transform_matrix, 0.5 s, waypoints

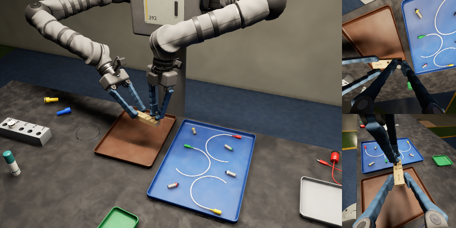R 557 52 976, 36 73 -59, 93 -27 23, 29. L 570 130 993, 23 -6 -97, 47 88 5, 11. Camera 1322 423 1651, -74 -24 -63, -30 95 -1
right matrix: -0.006 0.934 0.358 0.557 0.631 -0.274 0.726 0.052 0.776 0.230 -0.587 0.976; gripper: 0.029
left matrix: -0.850 0.474 0.228 0.570 0.473 0.879 -0.062 0.130 -0.230 0.055 -0.972 0.993; gripper: 0.011

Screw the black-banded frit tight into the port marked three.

right matrix: -0.004 0.933 0.359 0.557 0.629 -0.276 0.727 0.052 0.777 0.229 -0.586 0.976; gripper: 0.019
left matrix: -0.844 0.486 0.228 0.570 0.486 0.872 -0.061 0.130 -0.228 0.060 -0.972 0.992; gripper: 0.022
